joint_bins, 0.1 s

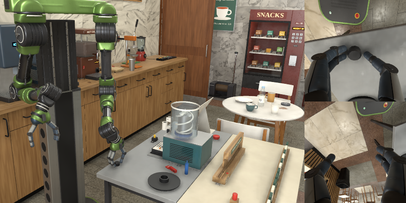R joints -3 -36 143 -41 -98 -91, 268 -284 1032, 18 0 -98, 3 100 1, 100, tips 0 -59 145, 12 58 147, -12 58 146. L joints -37 -13 85 -31 -98 -50, 297 130 778, 0 0 -100, 0 100 0, 41, tips 0 29 145, 12 -28 147, -12 -29 146. Torso joints 773. Base. Camera 1525 -831 1623, -67 68 -29, 71 71 3

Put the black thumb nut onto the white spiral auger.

128 128 128 128 128 128 202 128 128 128 128 128 128 128 128 128 128 128 128 128 128 128 63 128 123 128 128 133 128 128 133 128 128 128 128 128
